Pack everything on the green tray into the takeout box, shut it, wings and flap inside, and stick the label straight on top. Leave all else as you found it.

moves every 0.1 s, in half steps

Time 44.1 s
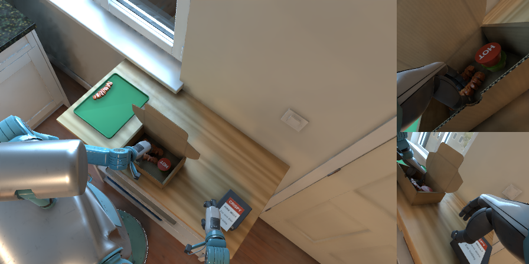C564 R548793303492594532520470593040t515519624i521574625m504574625e539725200 L487824369504600506440507420024t516473624i522434626m504434625e397782359

Lt500495499i499504499m500501499
Lt499500500i500501500m500499500
Lt499501500i500499500
Lt500501500i500498500m500498501
Lt500502500i500498500m500497500
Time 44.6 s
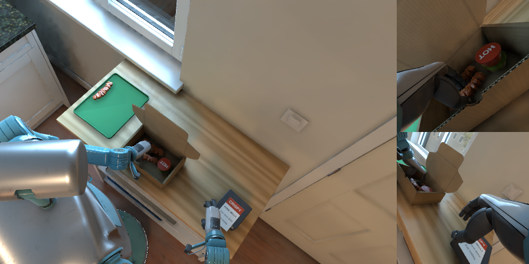C564 R548793303492594532520470593040t515519624i521574625m504574625e539725200 L487824369504600506440507420027t515475625i521432626m504433625e397782359

Lt500502500i500497500m500497500
Lt500507500i500492500m500492500
Li500493500
hold
hold
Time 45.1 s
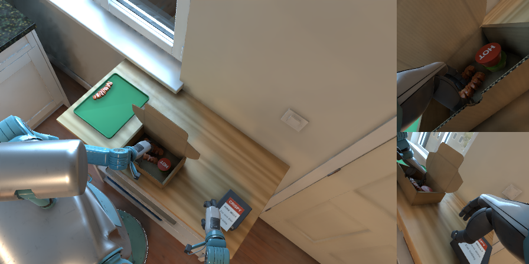C564 R548793303492594532520470593040t515519624i521574625m504574625e539725200 L487823369504600506440507420042t515482625i521424626m504425625e397782359

hold
hold
L499494502501504498500e496496512
L499484504502510494500
L498470510501518488500
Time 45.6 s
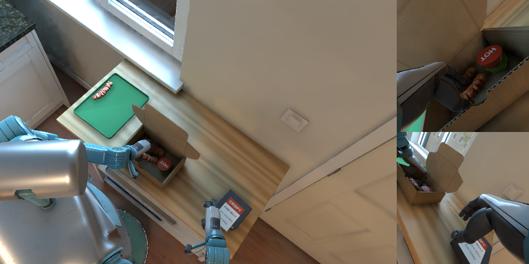C564 R548793303492594532520470593040t515519624i521574625m504574625e539725200 L487821370508599506437510423043t515482625i521424626m504424625e396782361

L492458514500524486500
L488450521503530485500
L486446527504532483500
L481448531504534483500
L474452533506534485500
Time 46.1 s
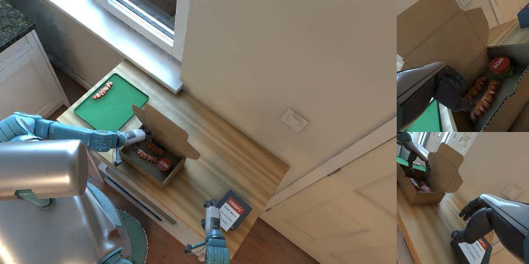C564 R548793303492594532520470593040t515519624i521574625m504574625e539725200 L484808376524597505420523445043t515482625i521424626m504424625e383773374

L465458536506534487500
L457464541510534490500e430406568
L448472547510534492500e431392564
L439480552512534496500
L433488558514534498500
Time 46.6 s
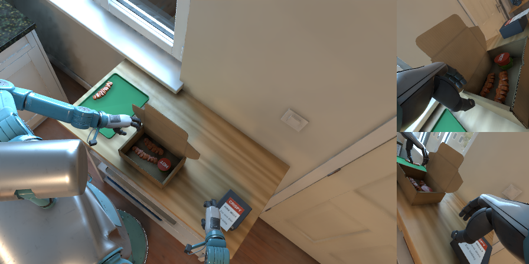C564 R548793303492594532520470593040t515519624i521574625m504574625e539725200 L471800388532595506409533475043t515482625i521424626m504424625e365748391

L428494564516534501500
L427500573517532504500
L429506577517528507500
L443508568515522506500
L465506546511514505500
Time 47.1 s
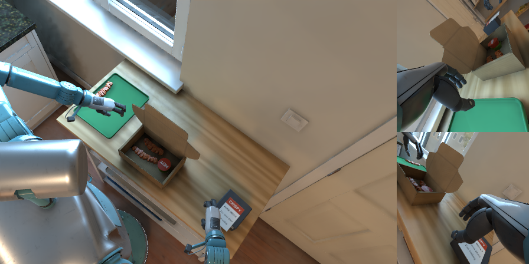C564 R548793303492594532520470593040t515519624i521574625m504574625e539725200 L454800407531594512405530503043t515482625i521424626m504424625e358722397

L481504528507508505500
L487504522505506503500
L487504522505506503500
L486504524503506502500
L486504524503506502500
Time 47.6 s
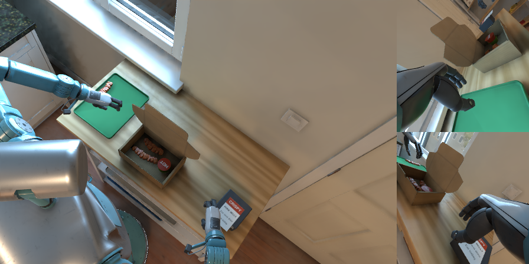C564 R548793303492594532520470593040t515519624i521574625m504574625e539725200 L450801413530594515405529510043t515482625i521424626m504424625e358718398

L486504524504508505500
L477508547507512507500
L463514577511518512500e511502508
L456520594511522515500e522502518
L460520599507524517500e537510524
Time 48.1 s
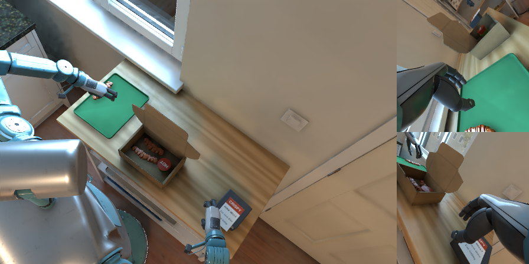C564 R548793303492594532520470593040t515519624i521574625m504574625e539725200 L442805429524595518405519525043t515482625i521424626m504424625e361718400

L460522606505528521500e554524531
L465524600500528522500e569534531
L475524568496522517500
L487516540495516514500
L496508519497508508500
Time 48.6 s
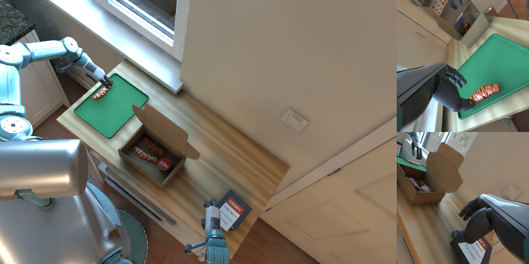C564 R548793303492594532520470593040t515519624i521574625m504574625e539725200 L434810449512598512411506545043t515482625i521424626m504424625e376725406

L500504507499504504500
hold
hold
L503518492500502500500m500499500
L504536483500504500500
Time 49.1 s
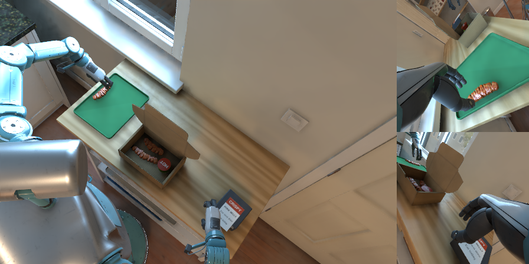C564 R548793303492594532520470593040t515519624i521574625m504574625e539725200 L435813448511599512412505546043t515482625i521424626m504424625e378726407

L506542485500504500500
L504538491500504500500
L503534495
L501530498
L500518500
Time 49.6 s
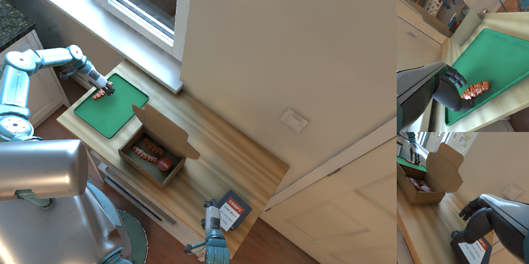C564 R548793303492594532520470593040t515519624i521574625m504574625e539725200 L435822446512599511413505549044t515482625i521424626m504423625e383732406

hold
hold
Lt500497500i500504500m500503500
Lt500495500i500506500m500505500
L500502500i500507500m500505500
Lt500495500i500507500m500505500
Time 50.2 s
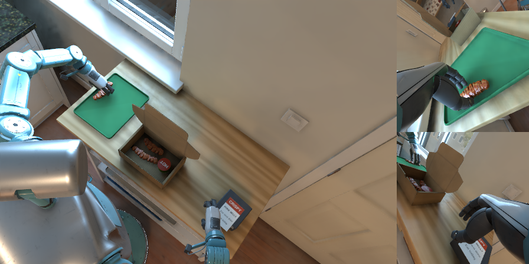C564 R548793303492594532520470593040t515519624i521574625m504574625e539725200 L435822446512599512413505548033t515478625i521430626m504428625e383733406

Lt500496500i500507500m500505500
Lt500496500i500507500m500505500
Lt500501500i500502499m500505500
Lm500505500
Lm500505500
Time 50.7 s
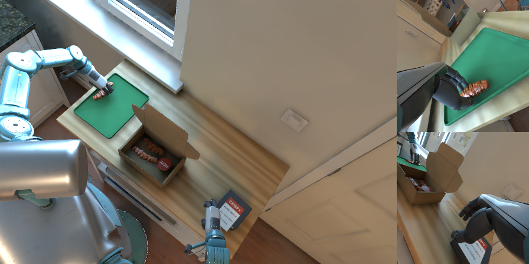C564 R548793303492594532520470593040t515519624i521574625m504574625e539725200 L435822446512599512413505548028t515478625i521434625m504436625e383733406

Lm500502500
Lt500493499i500503500
Lt501488498i499506499m500501499
Lt501485497i499508498m500503498
L501502498t501487497
L501504498t500491499i500506499
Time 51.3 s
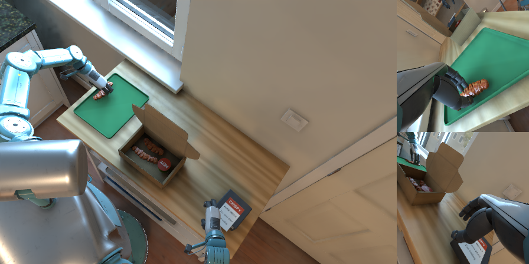C564 R548793303492594532520470593040t515519624i521574625m504574625e539725200 L435822446512599512413505548024t515475624i521436625m504436625e383733406

L504506498t500493499i500505499
Lm500502500
L503508500
L501508498
L501508498
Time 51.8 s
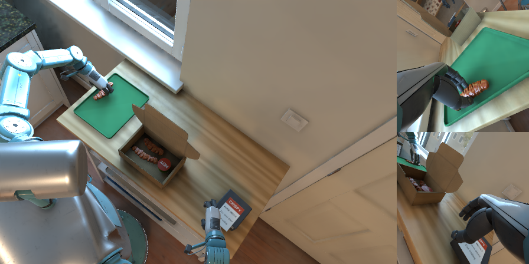C564 R548793303492594532520470593040t515519624i521574625m504574625e539725200 L436822446512599512413505548025t515476625i521436625m504436625e383733406

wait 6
L501506498
L501500498
L501492498
L500480500
L500466500t501491498i500505499m500503499
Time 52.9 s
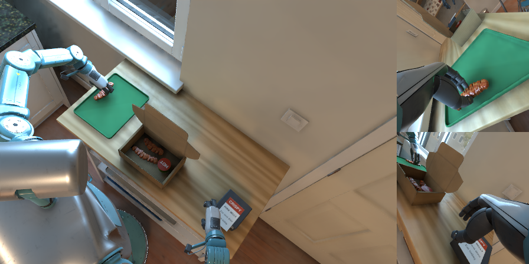C564 R548793303492594532520470593040t515519624i521574625m504574625e539725200 L436820446512599512413505549019t515472624i521439625m504437625e382731407

L500462500i500503499m500503499
L500466500t500495499i500503499m500503499
L499480502t499502501i500499501m500501501
L502492501t499500502i500500502m500503501
Lt500500501i500501501m500503500
